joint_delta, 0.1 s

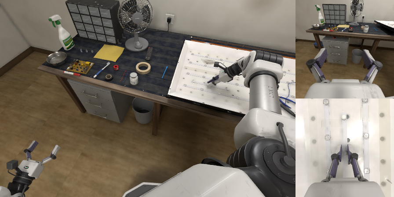R joints 88 54 39 38 -61 -121, 519 -685 67, 37 37 -85, 70 -71 0, 16. L joints 90 28 106 115 -93 -15, 531 269 116, 80 -60 -7, -60 -80 -2, 96. Torso joints 713. Camera 122 -35 766, 54 -27 -80, -45 -89 0

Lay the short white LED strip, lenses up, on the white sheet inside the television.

R495499492503494502518
